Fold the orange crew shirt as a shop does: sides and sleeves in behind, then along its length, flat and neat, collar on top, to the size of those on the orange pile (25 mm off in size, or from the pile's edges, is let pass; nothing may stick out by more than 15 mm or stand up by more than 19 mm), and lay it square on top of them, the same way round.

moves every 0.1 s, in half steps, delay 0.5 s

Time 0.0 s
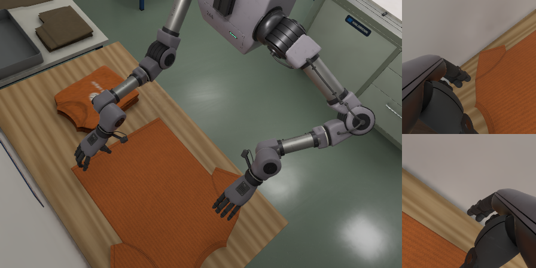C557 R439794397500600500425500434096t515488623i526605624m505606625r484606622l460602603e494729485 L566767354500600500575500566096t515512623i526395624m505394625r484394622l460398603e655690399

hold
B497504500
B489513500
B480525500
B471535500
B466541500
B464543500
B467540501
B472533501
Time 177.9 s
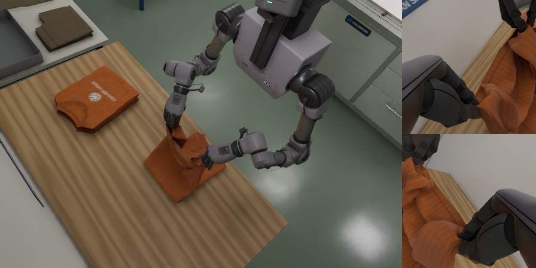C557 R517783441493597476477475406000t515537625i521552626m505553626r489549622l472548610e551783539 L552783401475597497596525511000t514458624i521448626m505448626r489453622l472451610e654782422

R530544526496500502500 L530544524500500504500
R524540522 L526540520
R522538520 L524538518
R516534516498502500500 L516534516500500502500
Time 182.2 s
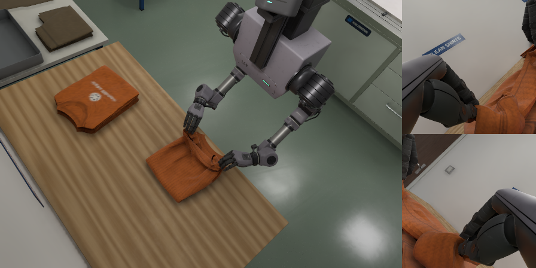C557 R538824459471564428491424436000t515538624i521553626m505553626r489549622l472548610e605767545 L574823418425564481565576502000t514458625i521448626m505449626r489453622l472451610e668767474

hold
hold
hold
hold
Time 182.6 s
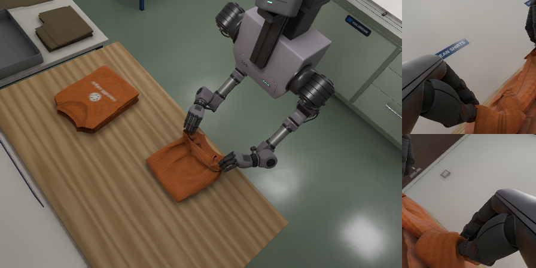C557 R538825460469559426492421440000t515538624i521553626m505553626r489549622l472548610e604768544 L574825418423560479561579501000t514458625i521448626m505449626r489453622l472451610e667768473

hold
R502504502 L502502502
R506506504502500498500 L504506504500502498500
R508508506504500498500 L506510506
R508510506 L508510506502500496500
R506512506504500498500 L508510506
R508512508504500498500 L508512506500500496500
R508512508504498498500 L508512508500500496500
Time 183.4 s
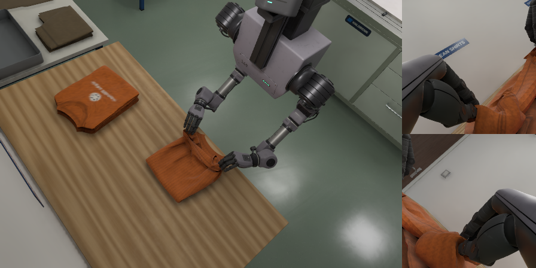C557 R538826460469560426492421439000t515538624i521553626m505553626r489549622l472548610e604768544 L575825419423560479561579501000t514458625i521448626m505449626r489453622l472451610e667768473

R508512508504498498500 L510512508502500496500
R508512508504500498500 L508512506502500496500
R508512506504500498500 L508510506502500496500
R506510506504500500500 L506510506500500496500
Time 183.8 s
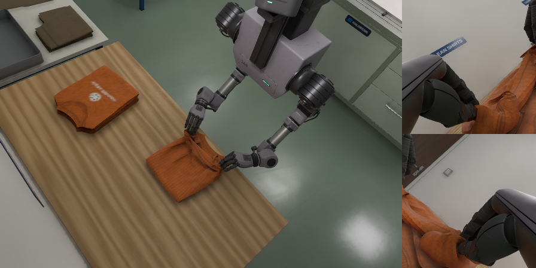C557 R540828461470562428491423437000t515538624i521553626m505553626r489549622l472548610e605767545 L576828420424562480563578502000t514458624i521448626m505449626r489453622l472451610e667767474

R504506506504500500500 L504508504500500496500
L502504502
hold
hold
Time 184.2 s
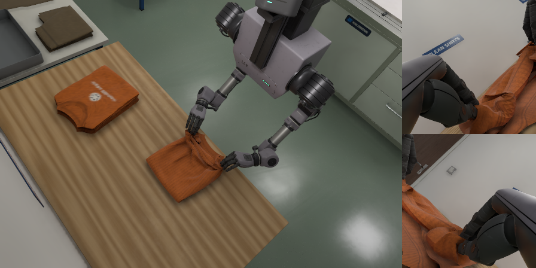C557 R542831463471565429490425435000t515538624i521553626m505553626r489549622l472548610e605767546 L578830422426565481566575502000t514458624i521448626m505449626r489453622l472451610e668767474

R500500500
Rt506541478i498476488r500498499 Lt507460476r500499500
R502500500t504530485i499485492m500493495r500503500l499505500 Lt505472485i499516493m500505496r499494501l499495500
Rt501506496i500503498m500506498r499515501l496517502 L502498502t502497496i500495500m500492499r499487501l497487501
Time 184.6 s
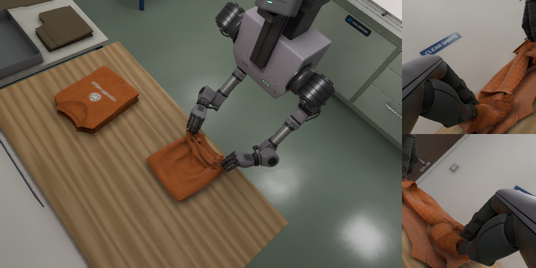C557 R543832464472566431490426433000t515538624i521553626m505553626r489549622l472548610e605766546 L579832422428566481567574502000t514458624i521448626m505449626r489453622l472451610e668766474

R502498502t500488500i501515499m500512499r498517499l496517500 Lt501515500i501486500m500484500r499484500l496479500
Rt500484500i502516499m500514499l497516499 L502498502t501519500i502482500m500485500r498481501l497484500
R502498502t500482501i501515500m500512500r499509499 Lt500520502i502484499m500488501r499489499
Rt500493500i501506500m500506500 L502498502t500508500i501493499m500495500r499494499l499497499
Rt500499501i500500501m500501501r500502500 Lt500501500i500499499
R502498502 L502498502i500502500r500499500
Rt500505500i501500500r500497500l500498500
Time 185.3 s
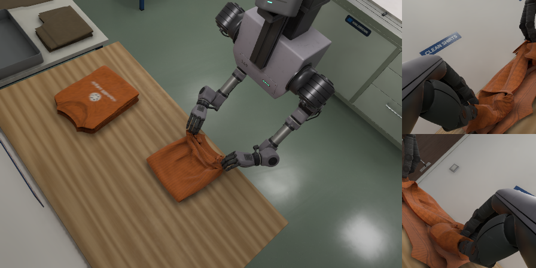C557 R543832464472566431490426433011t515535623i522561625m505562625r488564622l468564610e605766546 L579831423428566481567574502010t515464623i522440626m505438625r488439622l468436610e669766475

R502496502t501511498i500497499m500497499r500495500l501495500 L502496502
R506488510502500498500i500497499r500495500 L510486504502500498500
R512478518506500498500t500505499i500498500 L520478508502500494500
R514474524508500498500t500499500 L526476512502500492500
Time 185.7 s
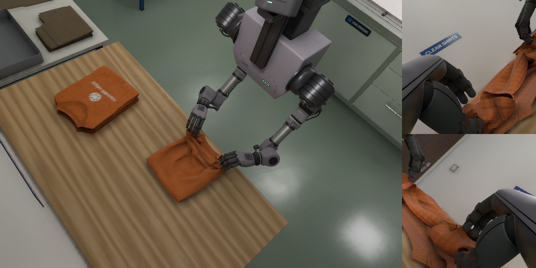C557 R543831464472566431490426433032t515523624i523571625m505570625r487570622l467570609e606766546 L580831423428566481567574502032t515476624i523429625m505430625r487431621l467430609e669766475

R514476524506500496500t499491502i500502501m500502501r500505500l499505500 L524476510502500492500
R512474522506500498500 L522474510502500494500
R510474518508500498500 L520474508502500494500
R504474504512500494500m500501500 L506474502504500488500
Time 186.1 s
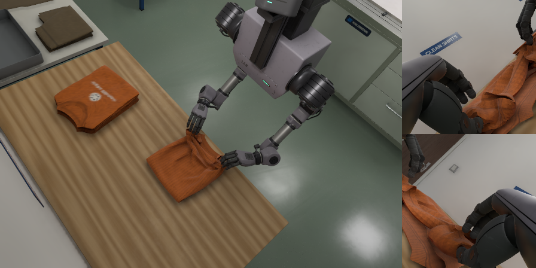C557 R544829466472567432489427432019t516533623i522567625m505567625r488565622l468565609e608763549 L581829424428567481568573503030t515476624i522431625m505430625r487430622l467430609e672763477

R494474488516500490500 L488474496506502482500
R486472480518500490500 L478472490508502480500
R488472480518498490500 L478472490508500480500
R490472482520498490500 L482472490508500480500
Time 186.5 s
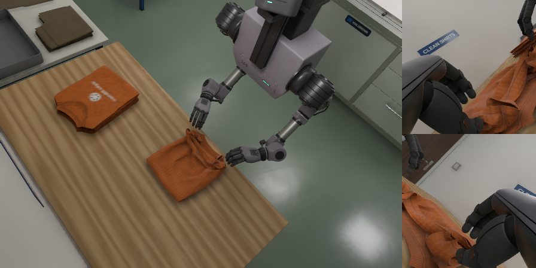C557 R547824471473572436488431428028t515526625i522569626m505569626r487569622l467569609e612757554 L587824426432572482572569504030t515476624i522431625m505430625r487430622l467430609e677757480

R488472482520500490500 L480472492508502480500
R488472480518500490500 L478472490508502480500
R488474478518498490500 L478474490508502482500
R488484478516498490500 L476482490508502482500
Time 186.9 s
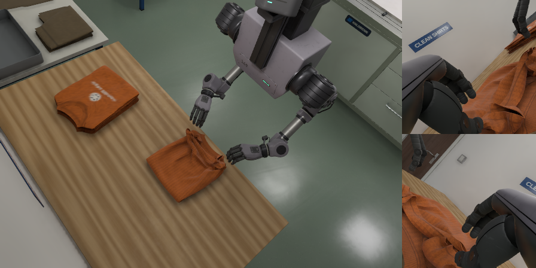C557 R546818469479581445484442420030t515524625i522569626m505569625r487569622l467570609e612755557 L585818425443581487581558506030t515476624i522431625m505430625r487430622l467430609e680755479

R484494476516500492500 L474492486506500482500
R482498474516498494500 L474498484506500484500
R480498476518500494500 L474500484506500484500
R480500478518500494500 L474500484504500482500
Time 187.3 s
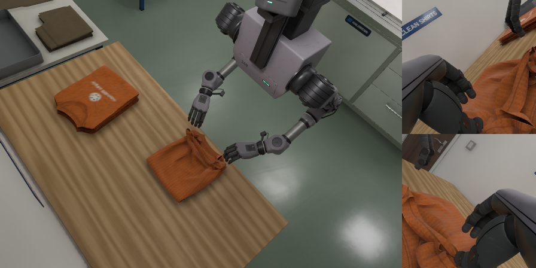C557 R544814466484589456481454413030t515524625i522569626m505569625r487569622l467570609e606756561 L581813424455589491588546508030t515476624i522431625m505430625r487430622l467430609e684757472

R482500478516500494500 L476500484504500482500
R482500476516500494500 L476500484504500482500
R482500476518500494500 L474500484504500482500
R482498476518500494500 L474498484504500482500
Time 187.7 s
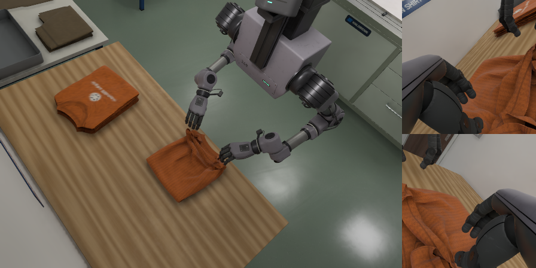C557 R541812460490595470479468407030t515524625i522569626m505569625r487569622l467570609e591765563 L576811421468595495594532510030t515476624i522431625m505430625r487430622l467430609e684765455

R482498478516500494500 L476498486504500484500
R490498486510500496500 L486498492502500490500
hold
R502500502 L502500502
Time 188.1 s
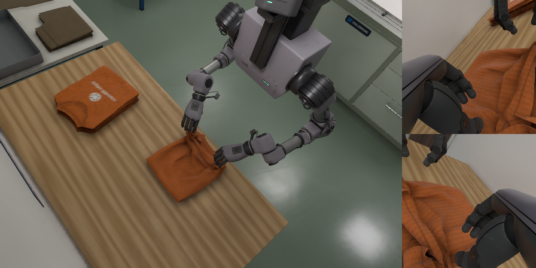C557 R537812457493598480478479405030t515524625i522569626m505569625r487569622l467570609e586771557 L571812418480598497597520511030t515476624i522431625m505430625r487430622l467430609e678771451

hold
Lt500502500i500497500m500498500r500498500l499497500
R498504500t500496500i500504500m500504500r500504500l499504500 L498504498500500498500t500506500i501494500m500494500r499494500l499494500
R498508500502502500500t500493500i501507500m500507500r499507500l499507500 L500508498t500509500i501491500m500491500r499491500l498492500
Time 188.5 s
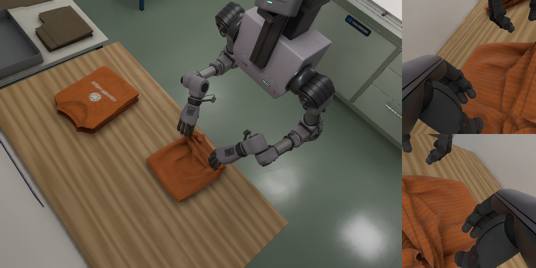C557 R534812452497600492477491403030t515524625i522569626m505569625r487569622l467570609e583777546 L567811415491600499599509511030t515476624i522431625m505430625r487430622l467430609e667777449

R498510498504504498500t500490500i501510500m500510500r499510500l498509500 L498510498500498498500t500511500i501490500m500489500r499489500l498493500
R498512498t500489500i501511500m500511500r499511500l498510500 L498512498500496496500t500512500i501489500m500489500r499489500l498490500
R496514500504502500500t500488500i501511500m500511500r499511500l498511500 L498514498502496496500t500512500i501489500m500489500r499489500l498492501
R494514500504504500500t500488500i501511500m500511500r499511500l498510500 L496516498502496496500t500512500i501489500m500489500r499489500l498492500
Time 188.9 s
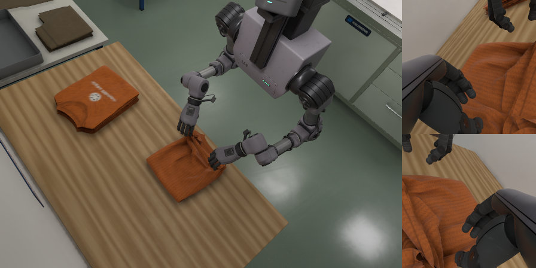C557 R534812453497600492477491403030t515524625i522569626m505569625r487569622l467570609e582777546 L567811415491600499599509511032t515477624i523429625m505429625r487429622l467429609e666777449

R496516498504504498500t500488500i501511500m500511500r499511500l498509498 L498516494500496494500t500511500i501489500m500489500r499489500l499493498
R496516498506504498500t500489500i501511500m500511500r499511500l498508497 L498514496t500511500i501490500m500490500r499490500l498490496
R494516498t500490500i501509500m500509500r499509500l498507497 L498516498500498496500m500493500l498492497
R496516498504502500500 L498518496502496494500
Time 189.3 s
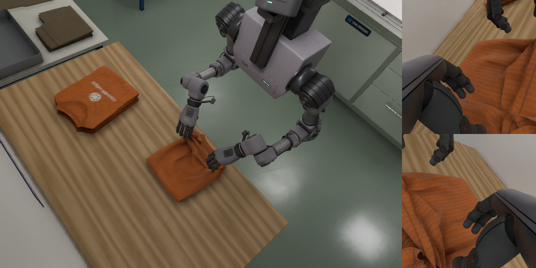C557 R533814453498600494475494403053t515513625i524581626m505581626r486581622l465582609e583778545 L567814414494600499599506513058t515490624i524417625m505416625r486416622l464417609e665778450

R494516500506504500500 L496516498502496494500i500499500l499496498
R496514500504504498500 L498514496500496496500
R496514500504502498500 L498514496500498496500
R496514500504502500500 L498512498500498496500
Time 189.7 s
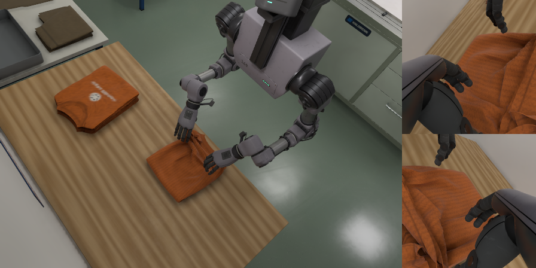C557 R532818452499600498472498404082t515498625i525595626m505595626r485595622l463591608e583778542 L566817414497600500599503515086t515504624i525403625m505403625r485402622l463408608e662778451

R496510498502504500500 L498510498
R498510498502502498500 L500510498500498498500
R500516500 L500516500
R500520502 L500522500
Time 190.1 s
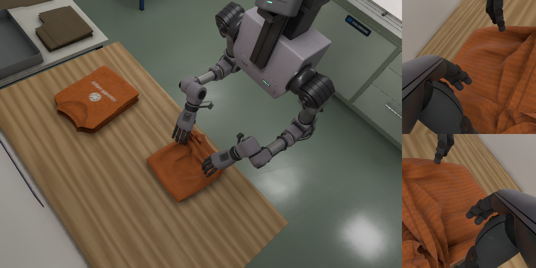C557 R531821453500600501470501405090t515494625i525599626m505599626r485599622l462595607e582779540 L566821413501600501598499518090t515506624i525401625m505401625r485401622l462405607e660779452

R502528504 L502528502
R504534502 L504532502
R502534502 L502534504
R502532502 L502532502
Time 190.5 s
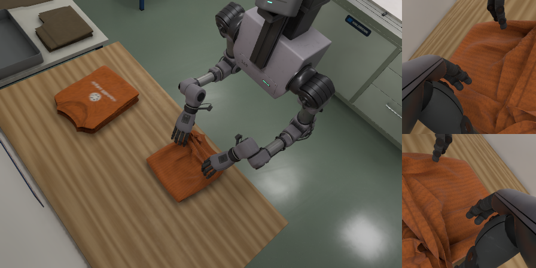C557 R531824452501600503469503405090t515494625i525599626m505599626r485599622l462595607e582779539 L566824413503600501598497519090t515506624i525401625m505401625r485401622l462406607e659780453

R502528504i500501500r500499500 L502528502
R504524502t501506502i500498501m500499500r500496500l500498501 L504524502
R506514504t501512502i500494501m500497500r500495500 L506514506
R510506510t501515502i499492501m500496500 L510506508
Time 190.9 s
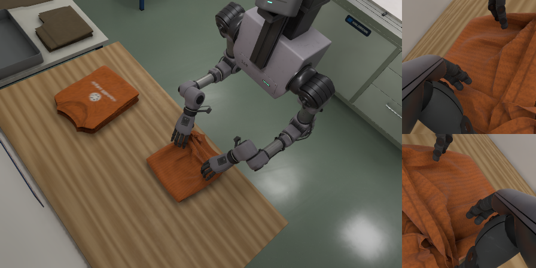C557 R531830453501600503469503405090t515494625i525599626m505599626r485599622l462596607e583779540 L566830413503600501598497519090t515506624i525401625m505401625r485401622l462406607e659779453

R514500514t500513502i500493501m500496500 L514502512
R516500516t500507500i500496500m500497500r500498500l500498501 L518500514
R518502518t500499500i500499500 L520500516
R520502518t500494499i500502499m500501500 L520500518
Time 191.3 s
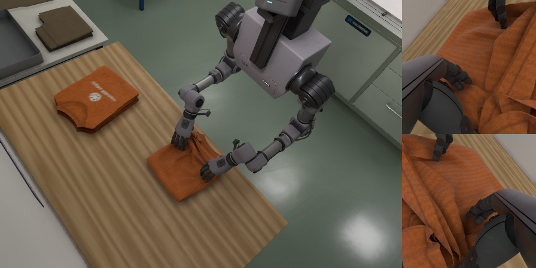C557 R532836453501600503469503405087t515496625i525599626m505598626r485597622l462595607e584779540 L567836413503600501598497519090t515506624i525401625m505401625r485401622l462406607e659779454

R520500518t500491498m500501500r500498500 L520500518
R520500520t500492498i500503499l500499500 L522500518
R520500520t500494499 L522500518
R520500520t500496499r500498500l500499500 L522500518
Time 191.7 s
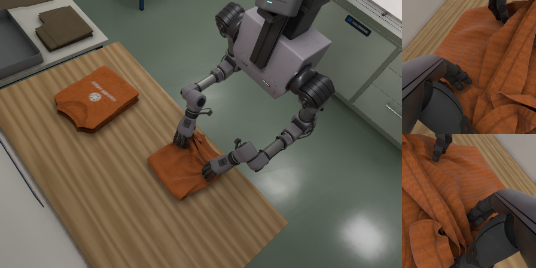C557 R534836456501600503469503405068t515510628i525592627m505595626r485594622l462593607e586778542 L569836416503600501598497519091t515506624i525401625m505400625r485401622l462406607e662778456

R520500520t500493499i500504500m500504500r499508500l499506498 L522500518
R520502520i500505500 L522500516
R518502518i500504499r499506500l499505498 L520502516
R516502516 L518502514
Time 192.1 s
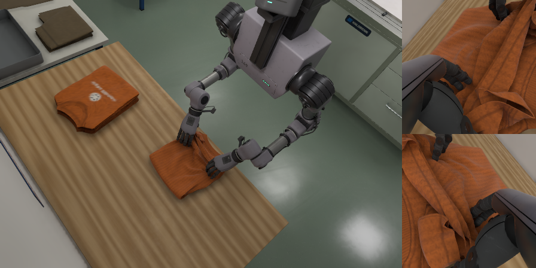C557 R539836460501600503469503405078t515502626i525595626m505595626r485592622l463591608e591774547 L574836420503600501598497519091t515506624i525401625m505400625r485401622l462406607e667774460

R514500514 L514500512
R512500510 L510500510
L506500506
R502500502i500499501
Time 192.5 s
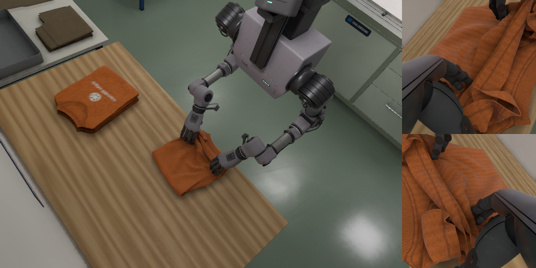C557 R543836464501600503469503405090t515495625i525600626m505599626r485599622l462596606e594771551 L579836423503600501598497519091t515506624i525401625m505400625r485401622l462406607e671771463

hold
Ri500498501
hold
Ri500498500
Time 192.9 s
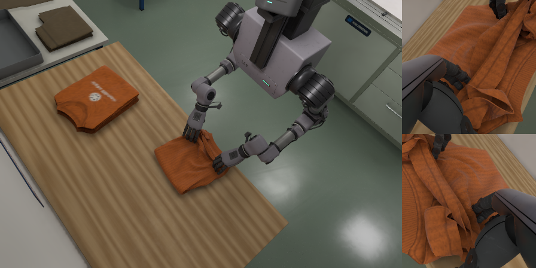C557 R546836467501600503469503405091t515494624i525601625m505599625r484600622l462596606e596769552 L582836426503600501598497519091t515506624i525401625m505400625r485401622l462406607e673769465

R500498500i500498500 L500498500
R500484498 L500484500
R498470498 L498470498
R496464496 L496464496
